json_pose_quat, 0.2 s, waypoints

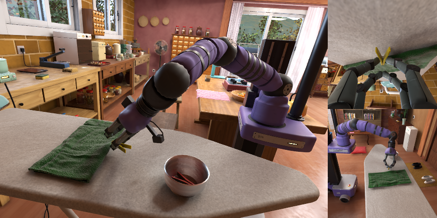R 586 -498 927, -9 -62 -78, 99 -15 0, 12, tips 18 -12 146, 18 15 146, -18 6 146, -18 -6 145. Camera 972 -243 1201, -89 -27 -36, -32 94 8
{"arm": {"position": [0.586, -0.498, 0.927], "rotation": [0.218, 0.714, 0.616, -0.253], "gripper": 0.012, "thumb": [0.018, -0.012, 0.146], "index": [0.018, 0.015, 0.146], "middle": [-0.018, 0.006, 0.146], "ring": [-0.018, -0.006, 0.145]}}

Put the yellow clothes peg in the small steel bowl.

{"arm": {"position": [0.589, -0.482, 0.965], "rotation": [0.224, 0.708, 0.621, -0.253], "gripper": 0.000, "thumb": [0.018, -0.008, 0.145], "index": [0.018, 0.009, 0.145], "middle": [-0.018, 0.003, 0.144], "ring": [-0.018, -0.003, 0.144]}}
